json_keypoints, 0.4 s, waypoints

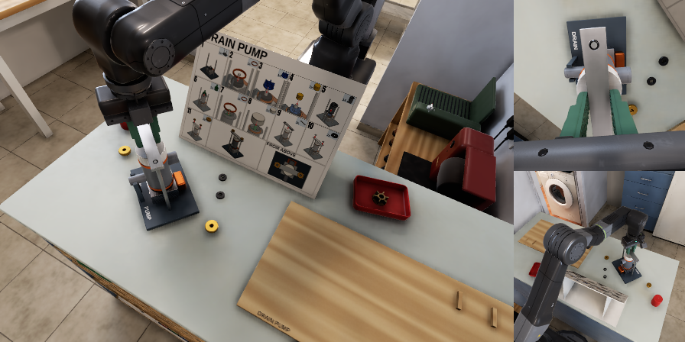R 698 -192 201, 0 0 -100, -81 59 0, 23. Base. Camera 962 153 646, -55 -22 -80, -48 88 9
{"arm": {"points": [698.1, -192.1, 320.8, 715.9, -205.0, 200.8, 680.8, -179.6, 200.7]}, "base": [0.0, 0.0, 0.000]}

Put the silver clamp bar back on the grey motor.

{"arm": {"points": [698.1, -192.1, 310.7, 711.9, -202.2, 190.8, 684.8, -182.5, 190.7]}}
